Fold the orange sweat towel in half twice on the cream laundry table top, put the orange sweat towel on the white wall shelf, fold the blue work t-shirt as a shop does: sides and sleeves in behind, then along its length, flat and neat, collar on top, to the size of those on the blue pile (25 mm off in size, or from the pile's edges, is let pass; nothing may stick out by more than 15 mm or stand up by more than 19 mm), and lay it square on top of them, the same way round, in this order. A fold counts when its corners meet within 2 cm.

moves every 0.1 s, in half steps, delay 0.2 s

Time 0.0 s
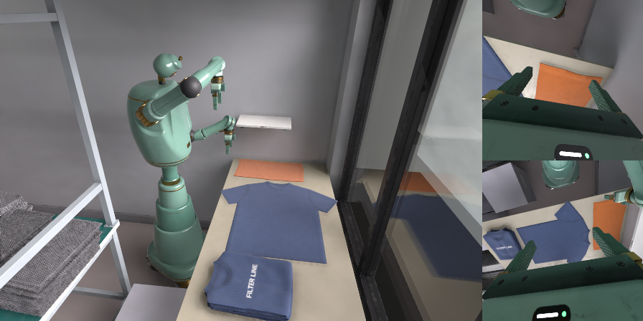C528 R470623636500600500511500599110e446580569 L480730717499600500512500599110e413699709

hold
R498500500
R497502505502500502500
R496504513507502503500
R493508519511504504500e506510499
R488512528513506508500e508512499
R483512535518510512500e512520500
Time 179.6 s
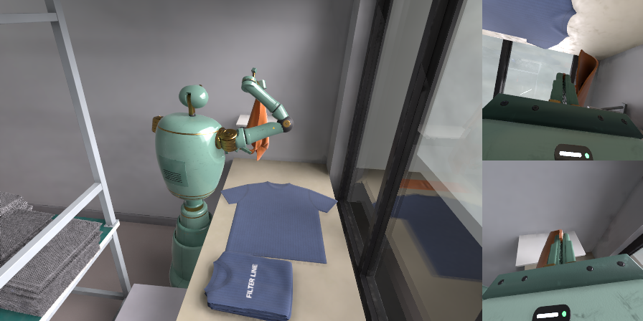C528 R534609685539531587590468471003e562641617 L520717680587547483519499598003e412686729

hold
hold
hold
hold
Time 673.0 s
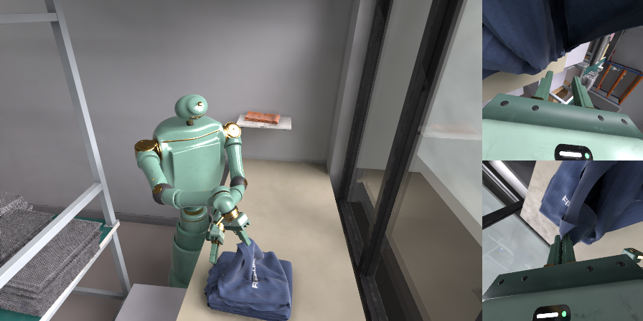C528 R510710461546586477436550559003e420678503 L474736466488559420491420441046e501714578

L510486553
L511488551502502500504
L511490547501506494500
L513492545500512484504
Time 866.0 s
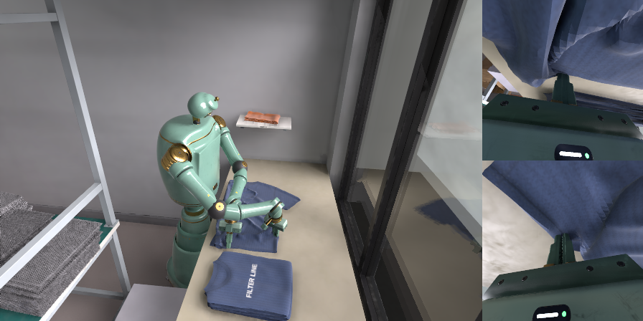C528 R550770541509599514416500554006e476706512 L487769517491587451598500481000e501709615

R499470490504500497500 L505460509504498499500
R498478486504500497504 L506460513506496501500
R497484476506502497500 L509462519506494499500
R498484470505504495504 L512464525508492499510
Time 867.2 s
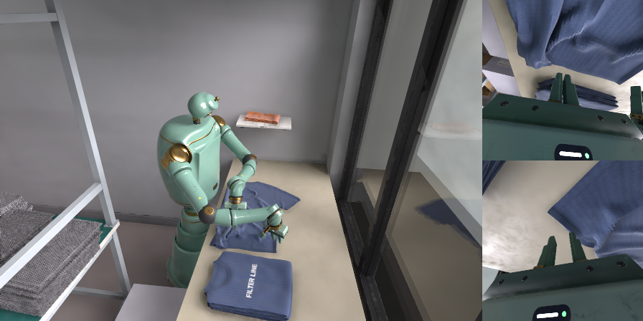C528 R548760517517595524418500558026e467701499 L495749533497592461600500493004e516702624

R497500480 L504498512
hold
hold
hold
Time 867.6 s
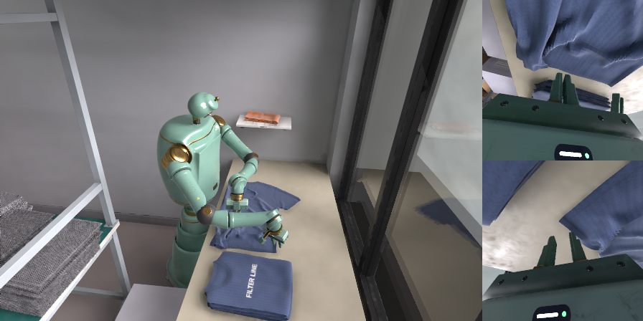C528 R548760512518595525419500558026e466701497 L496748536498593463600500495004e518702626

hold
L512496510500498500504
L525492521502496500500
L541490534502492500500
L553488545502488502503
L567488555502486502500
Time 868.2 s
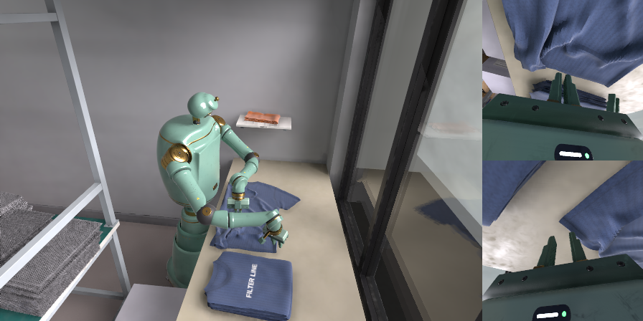C528 R548760512518595525419500558026e466701497 L500747539499593463600500497006e521701630

L573488560504484501500
L576490564504484499500
L576490566504484499503
L577494568504482501500
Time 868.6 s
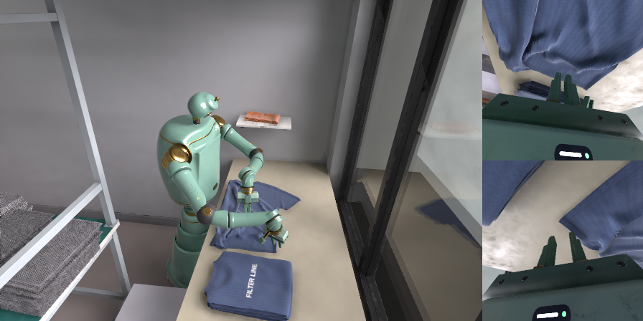C528 R548760512518595525419500558026e466701497 L515745551502594465600501508008e528699643

L574496566504482501500
L574496566504484499500
L575496568504484499503
L573498568504484499500
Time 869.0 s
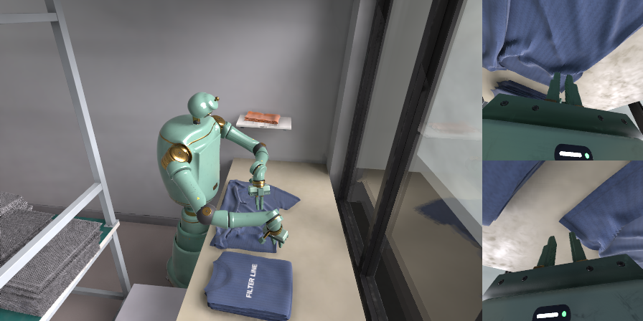C528 R548760512518595525419500558026e466701497 L532743565506595468598501521011e533696657

L573500568502484500500
L573502570500484500500
L573504572500484500504
L571508573502484500500
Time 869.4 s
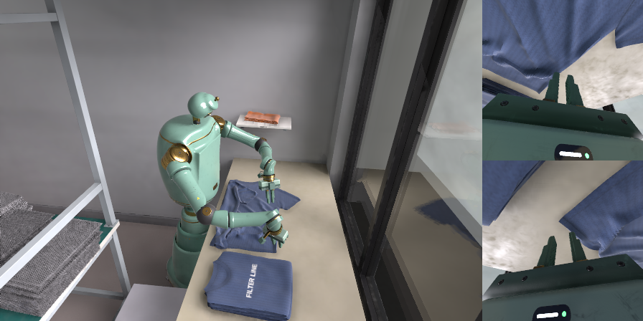C528 R548760512518595525419500558026e466701497 L548743580510595471594500533014e534694670

L571510573500484500500
L571512573500484500500
L571514573500484500503
L569518571500484500500
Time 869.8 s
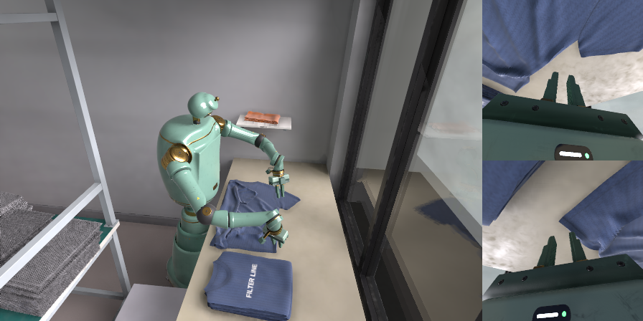C528 R548760512518595525419500558026e466701497 L564745596513595472590500544018e533693681

L568518567500484498500
L568520563500484498500
L567526561500484498503
L560534552500486498500
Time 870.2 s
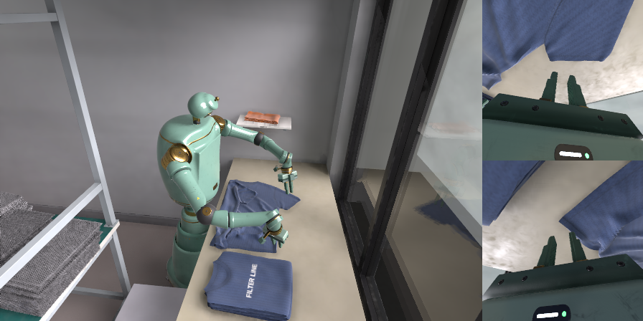C528 R548760512518595525419500558026e466701497 L579749611516595474584501554021e531693687

L551538543500488498500
L537532529499490496500
L525524519499492496500
L511512508
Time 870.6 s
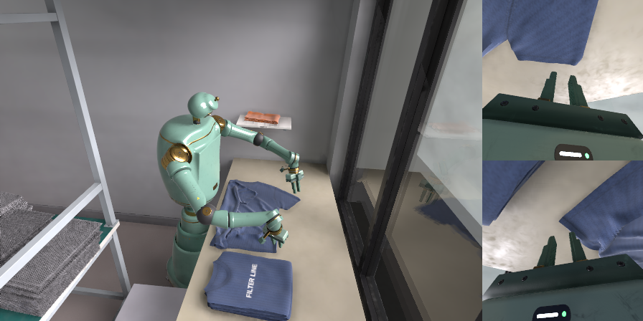C528 R548760512518595525419500558026e466701497 L592758622520595475578500563024e531695686

hold
L500498500500500500500
hold
hold
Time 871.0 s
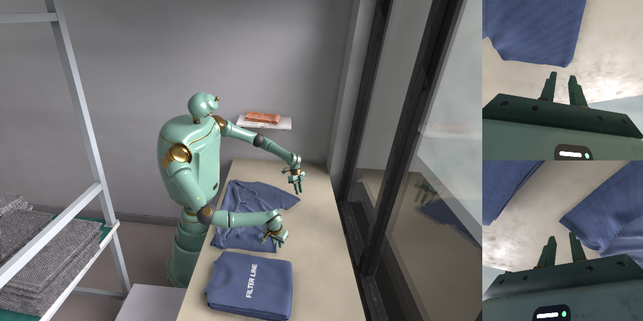C528 R548760512518595525419500558026e466701497 L594760623521595476577500564024e530695686

R499502504 L498502502
R499506506502496500503 L497506505498498502500
R497510508502492502500 L497510508
R497514510501490504500 L497514510498498502500
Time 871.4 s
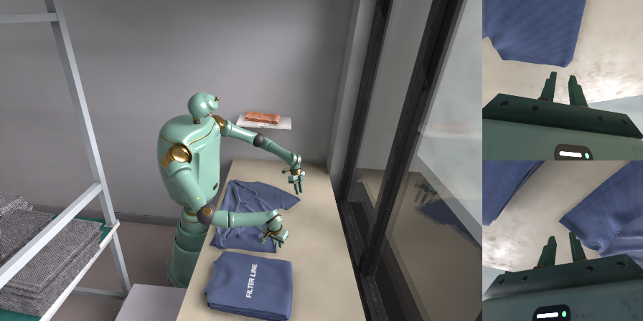C528 R548760513518595525418500558026e466701498 L594760623521595476577500564024e530696686

R498516512501488504500 L498518512499498504500
R498520512502488502500 L496520511499496504500
R497522507502490502500 L497520507
R497522505500492502500 L498520502500498502500
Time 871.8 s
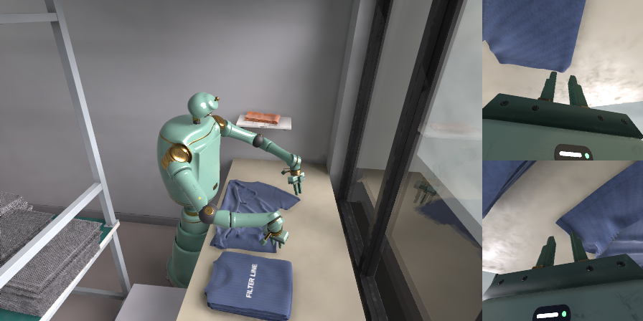C528 R547764515513595528414497551029e468702501 L594763626518595475575503566024e529697686

R498518502 L500520500
R500518500500498500500 L498518500
R500514500 L498512500
R500508500 L500508500
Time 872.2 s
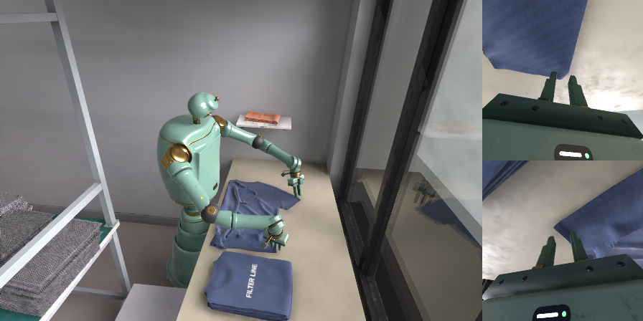C528 R547768516511595529412496547029e470703503 L593768626517595475574504567024e529699684

L500504500
hold
hold
hold
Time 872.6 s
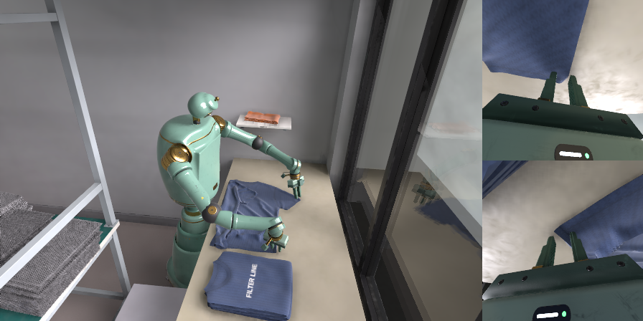C528 R547770516511595529411496546029e470704504 L593770626517595475574504567024e529699684

hold
R498502500 L498500500
R498504500 L498502500
R498504500 L500504500
R500504500 L500506500
R500504500 L498506500
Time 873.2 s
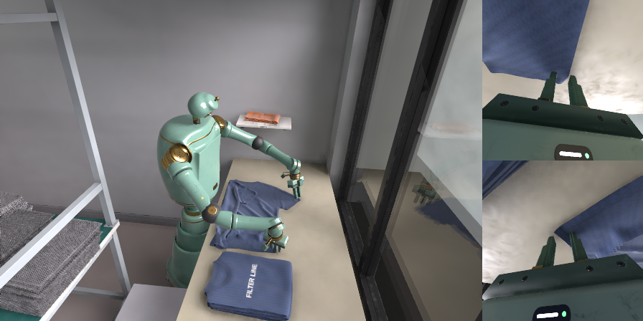C528 R547771516511595529411496546029e470704504 L593770626517595475574504567024e529700684

R500504500 L498504500
R498506500 L500504500
R498506500 L500506500
L500508500
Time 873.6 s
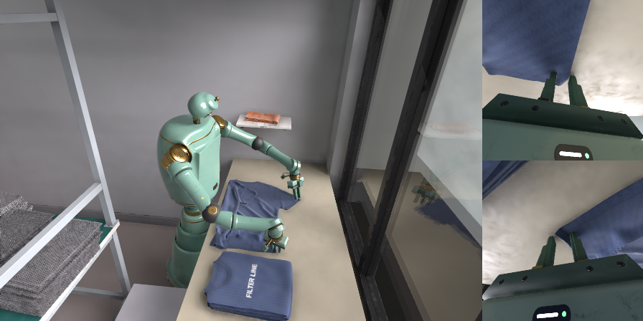C528 R547772516511595529411496546029e471704504 L593772626517595475574504567024e529700683

hold
L498508500500500500500
hold
hold
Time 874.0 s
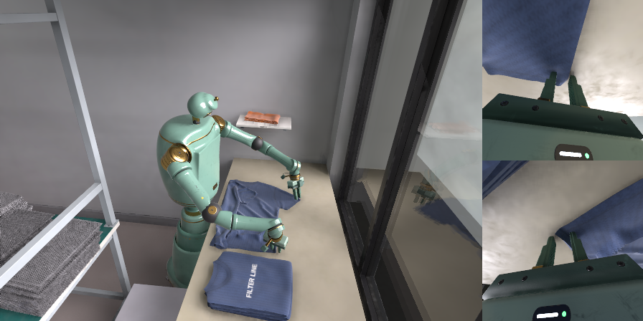C528 R547772516511595529411496546029e471704505 L593772626517595474574504567024e529700683

R498506502500500500497
L498506500
R498504500500500500495 L498506498500500500495
R496504501
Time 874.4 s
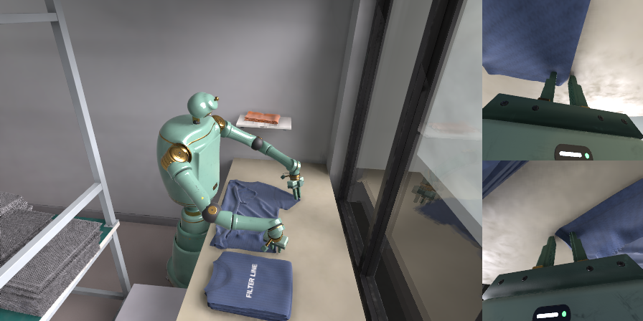C528 R547772516511595530411496546026e470704504 L593772626518595474574504567024e529700683

R496506501500500500496 L498506500502500500495
L498506498
R496506503498500502495 L498506498500500500496
L496506499
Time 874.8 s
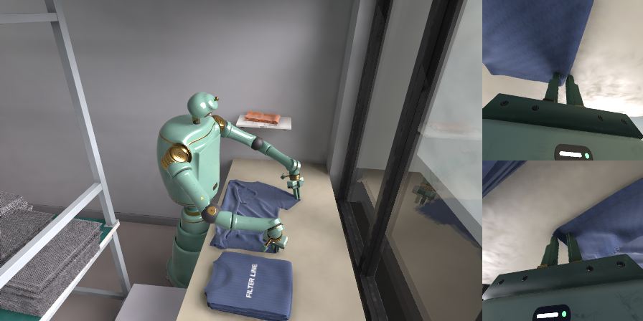C528 R547772516511595530411496546017e470704504 L593772626518595474574504567014e528700683

R496504501500500500497 L498506500502500500497
L496506499
R496506501500500500497 L496506499500500502497
hold
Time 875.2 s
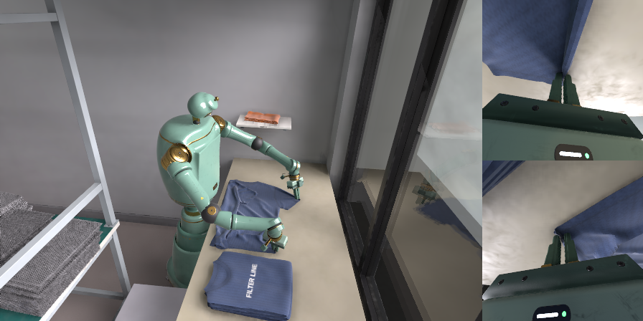C528 R546772516511595530412496546008e469705504 L593771625518595474574504567006e528700684

R496506501
R496506503 L496506499
hold
R496506501
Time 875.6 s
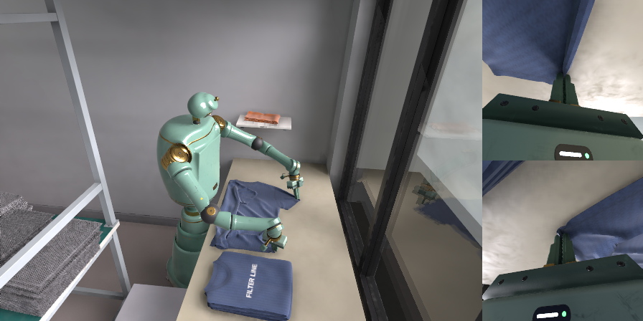C528 R546772516511595530412496546003e469705504 L592771625517595474574505567003e528700683

hold
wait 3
R496502501 L498502500502502500500
R496498501498500500500 L498498500
R498492500 L498490502502502500500
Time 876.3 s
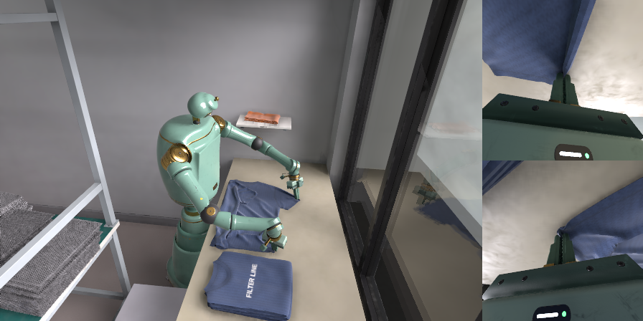C528 R546772517511595529411496546003e469705503 L592771625518595474574504567003e528700684

R500486500498500498500 L499482504504502497500
R502482500496500499500 L501478506504504497500
R504482497496500499500 L503478508504504497500
R506482497498500498500 L503480510
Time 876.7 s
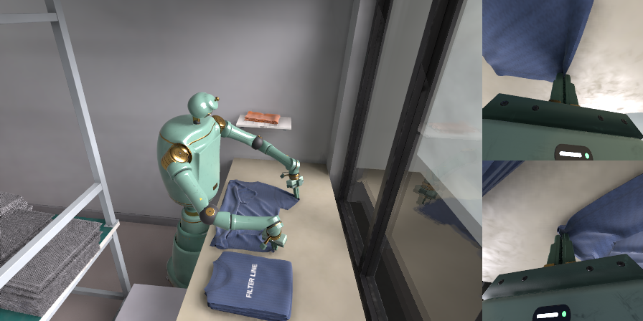C528 R546769517512595527412498547003e468704502 L592768626518595476576502565003e529699685

R506484497 L501482510502502500500
R506486497 L504484512500502502500
R506486497500500502500 L506486513
R508488497501500504500 L506486515498500502500
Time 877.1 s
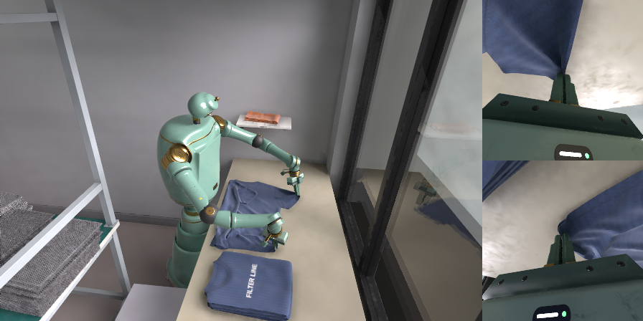C528 R547766516513596526412499547003e469703501 L593765628518596477577501564003e529697687

R510490497503500504500 L507488519497500505500
R510490497503500504500 L509492521
R510492497 L509494517498500502500
R508496497500500502500 L506496513
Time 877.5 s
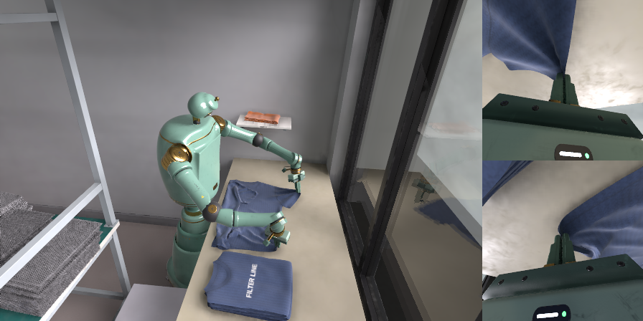C528 R549764515510596528412496547003e472701503 L595762632516596476577504564003e529696688

R506496497 L503496510
L503498506
hold
hold
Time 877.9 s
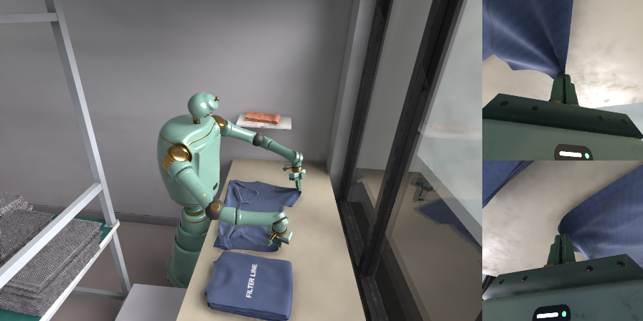C528 R551763514509596528412495547003e474699504 L596762634515596475577504564003e529695689

hold
hold
hold
L496496501503502504500
R498498498500500498500 L492494501505504507500
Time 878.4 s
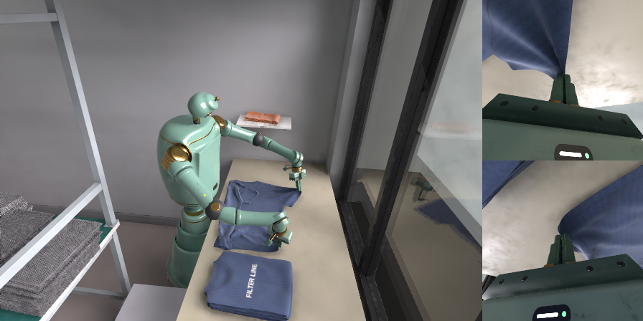C528 R551763514509596528412495547003e474700504 L596762634515596475577504564003e529695689

R496496499497500496500 L488490502510506511500
R494494499497500496500 L486486502514508512500
R492494499497500494500 L480482501518508516500
R492494499497500494500 L474480504521510519500
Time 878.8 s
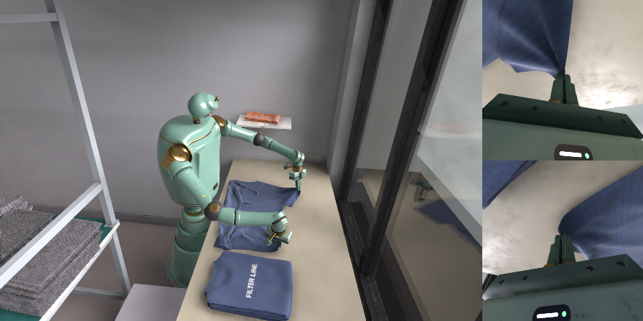C528 R550762514511596527412497547003e472700503 L594760634507598481579506561003e531693686

R490492499497500494500 L472476504521512521500
R488492500497500494500 L470476504521512521500
R488492502499500494500 L468474505521510519500
R488492500497500494500 L466472505521510519500
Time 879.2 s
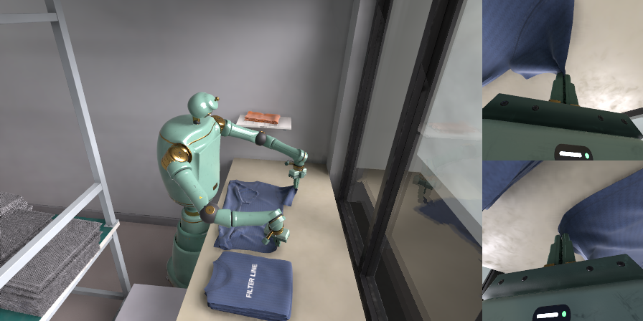C528 R548761514516596524412503547003e467701499 L588755635491600498583509555003e535689679

R488490500495498495500 L466468505519514517500
R486490500495498493500 L464466503514518514500
R484488502495498493500 L458464506514518512500
R482488503493498493500 L454462507512518512500
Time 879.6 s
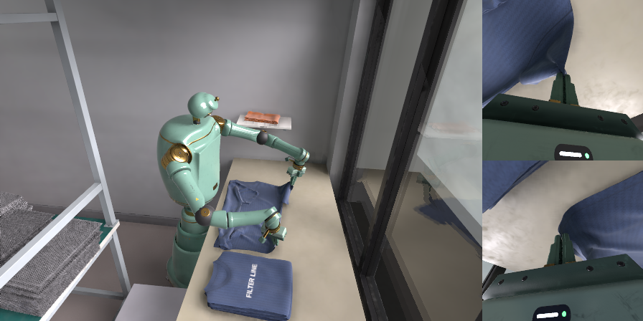C528 R545759514520596522411508546003e463702496 L581749636481598511587511548003e536686677

R482488501493498493500 L454462505512518514500
R482488501495498493500 L454462507512518514500
R482490501495498493500 L454464507514516510500
R484490502493498493500 L454464507513516506500
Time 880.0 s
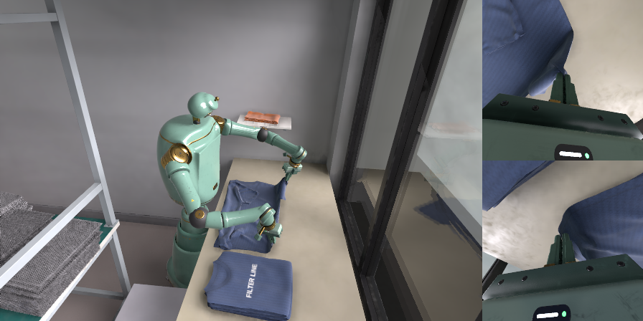C528 R542757514525595517411515544003e457702492 L572741637476594523592515537003e537681679

R484490502493498493500 L456466506514518502500
R484492500493498493500 L456468506516518500500
R484492502493498493500 L456468504516518498500
R484490502493498493500 L456468504516516496500
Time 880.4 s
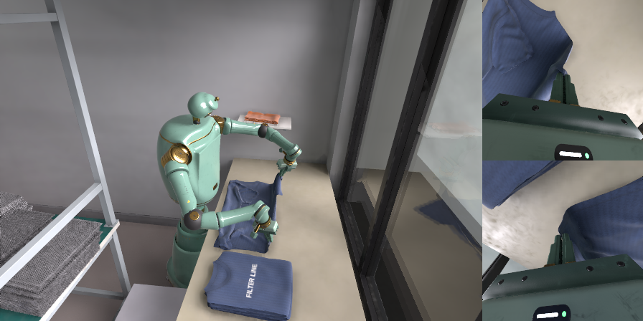C528 R538755515530595513412522542003e452702489 L563734638479591536596512526003e538675681

R484490502493498493500 L456468506516516496500e506448499
R484492502493498493500 L456470506514516498500e505442495
R486492504495500493500 L460472506514516498500e503448493
R488494504495500495500 L464476505512514498500e503458490
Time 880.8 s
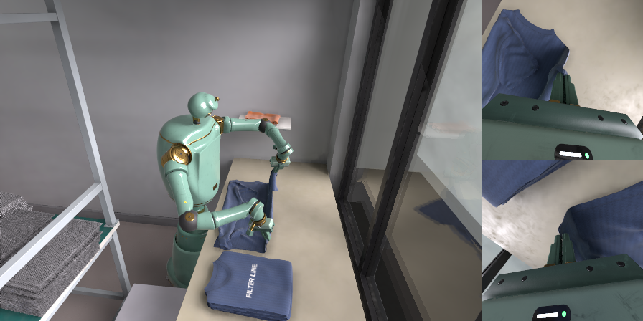C528 R535753515535593508413529539003e447702487 L554727639487587547599506515003e539665681

R490496501495498495500 L472484504510510499500e501466492
R494496501 L480488503506506499500e501474490
R496496501 Le500488498
L496498501
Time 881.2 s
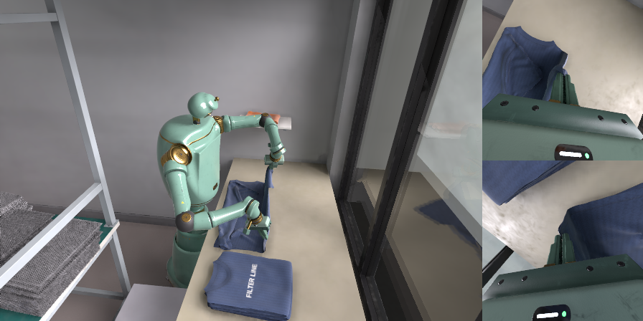C528 R533752515538592506414534538003e445701486 L548723640493584554600504507003e540657680

hold
R500500500
hold
hold
hold
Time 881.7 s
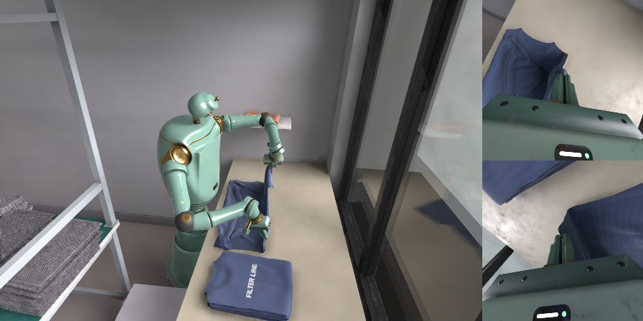C528 R533752515538592506414534538003e445701486 L548723640493584554600504507003e540657680

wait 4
L502498498502502500500
R502498498 L504498497 B498500501
R503498493500502498500 L507498495 B496500502
R503498493 L509498493498502498500 B495499503
R505498491500502500500 L513500490 B494499505
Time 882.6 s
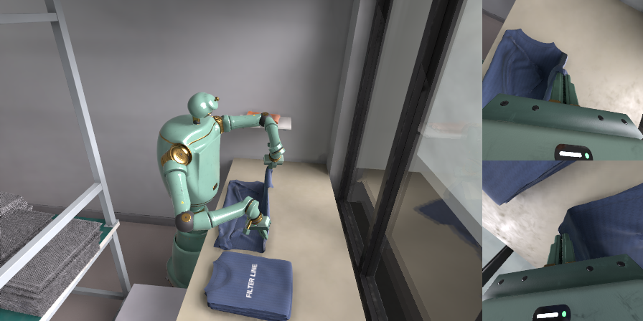C528 R533752515539592506414534538003e444701487 L548723640493583555600504507003e539657679

R510500486500502500500 L518500487500502500500 B492499506
R510498486500502500500 L522500485500504500500 B490499506
R510498484500504500500 L522498483 B489499507
R512498484 L524498482500504498500 B488499508
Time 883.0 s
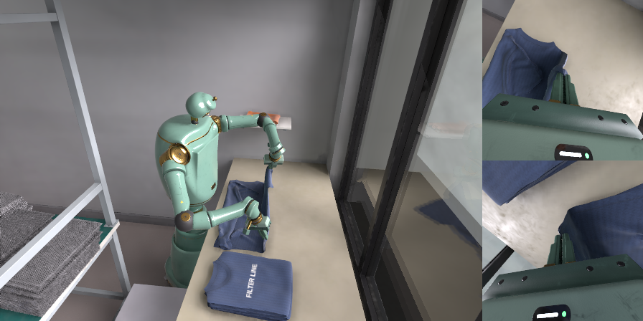C528 R533752515538592506414534538003e444701488 L548723640493584554600504507003e535658678

R514498482500504500500 L530498482500504500500 B487498509
R513498480498504500500 L531500479500504500500 B486498509
R513498478498504498500 L531498475500504498500 B485498509
R515498480500504498500 L531498475500506498500 B484498510
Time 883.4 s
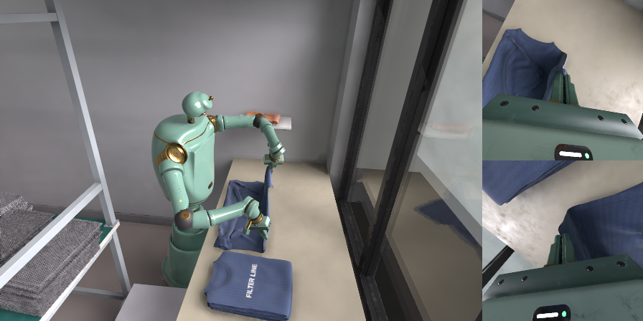C528 R533752515538592505414534538003e443701490 L548723640493584555600504507003e529659676

R517498477500504500500 L533498477 B484499511
R517500477500504500500 L537500476500504498500 B484499511
R517500477500506500500 L537500474500506498500e501520465 B484498511
R515498478 L534498473500506500500 B484498511
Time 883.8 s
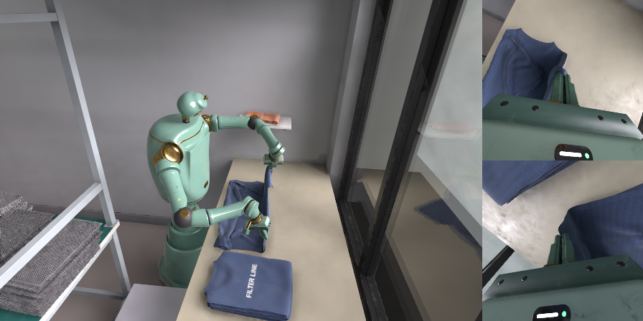C528 R533752515538592505414534538003e442700493 L549723640493584554600504507003e521661674

R515498478500504498500 L535498475500506500500 B484498510
R517498477500504498500 L535500477500506498500 B484498510
R515498478500504500500 L533500477 B484498510
R513498480500504500500 L531498477500504498500 B485498510
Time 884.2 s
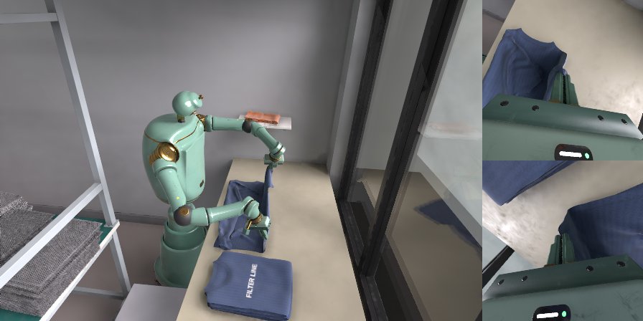C528 R533752515539592505414534538003e441700495 L548723640493583555600504507003e512665669

R513498480498504500500 L529498478500506498500 B486498509
R514498482498504500500 L529500480 B487499509
R512498484500504500500 L526498482500504498500 B488499508
R510500486 L522498485 B489499507
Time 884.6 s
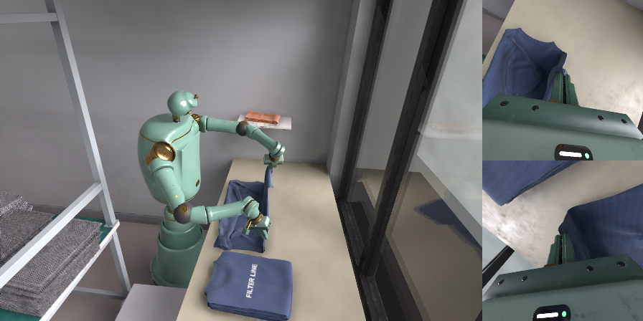C528 R533752515538592505414534538003e441699498 L548723640493584554600504507003e503667663

R508500487500502498500 L520498485502504498500 B491499506
R508498489 L518500487 B492499505
R507498491500502500500 L515500490500502500500 B493499505
R505498493500502500500 L511498492500502500500 B495499504
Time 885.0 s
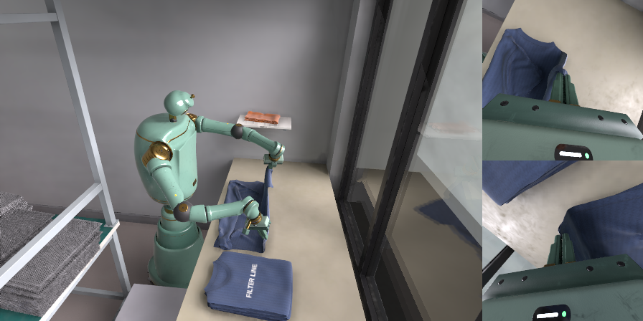C528 R533752515539592505414534538003e440699500 L548723640493583555600503507003e496669656

R503498495 L507498495 B497500502
L504500497
hold
hold
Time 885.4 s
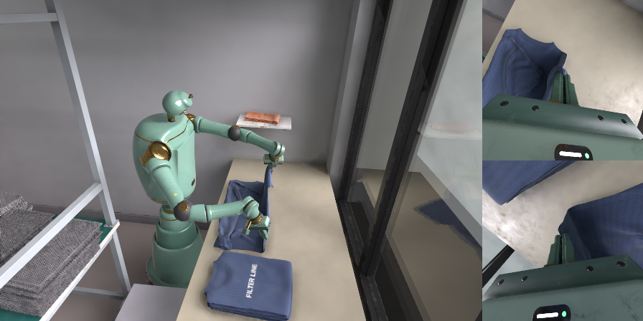C528 R533752515539592506414534538003e440699501 L548723640493583555600504507003e493669652

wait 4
L498500500
R498500502 L494504501502502498500
R496502503498500498500 L490508503501504496500
R494504503497498496500 L485516506501506496500
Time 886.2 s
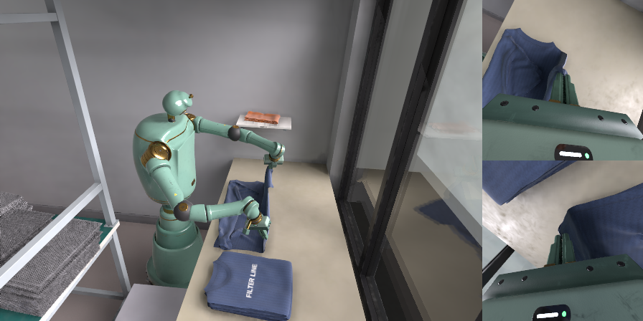C528 R533752515539592505414534538003e440699501 L548723640494583555600503507003e494670653

R492506503495498497500 L477522507503508495500
R490508503495498495500 L473526506503510492500
R491510505495498495500 L469528509505512491500
R488508504495498495500 L467530509505512491500
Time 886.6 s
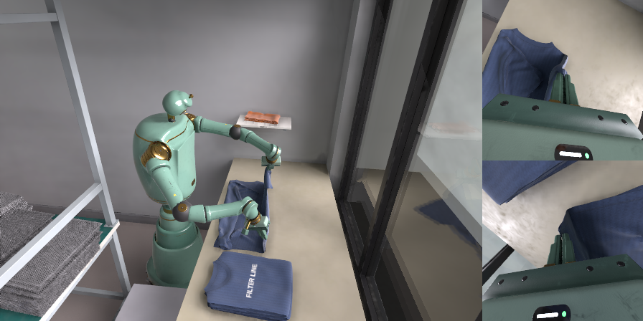C528 R532753516541591503414537536003e438700500 L544727641501582557600499501003e496671664

R488508504495498495500 L467530507505512491500
R488510502495498493500 L466528505503514492500
R488510504493498493500 L468528505503514490500
R486510504493498495500 L468528505503514490500
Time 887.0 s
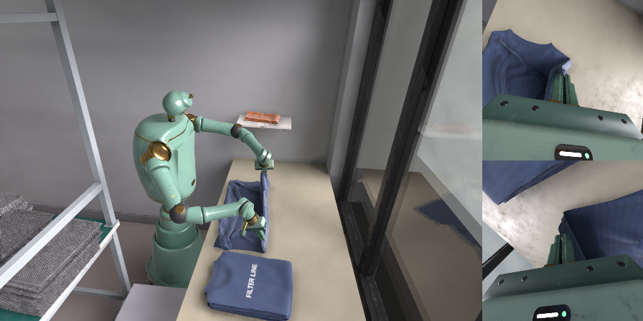C528 R530755517545589501415542533003e435702499 L538734642512580559599491491003e496674673

R486508502495498495500 L466530505504514489500
R486508500495498495500 L466528505504514489500
R486508502493498493500 L466528505503514492500
R486510502495498493500 L466528505501512490500
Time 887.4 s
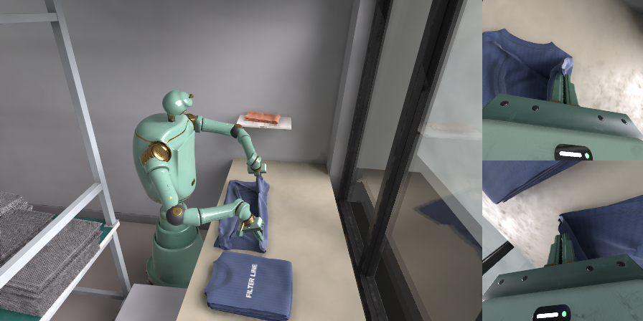C528 R527758517548587498417547530003e431703497 L531740643526577558597483480003e495677678

R488510502495498493500 L466528505498510488500
R488510502495498493500 L468528505498510488500
R486508504495498491500 L468528505496510486500
R486510504495498491500 L466528505496510486500
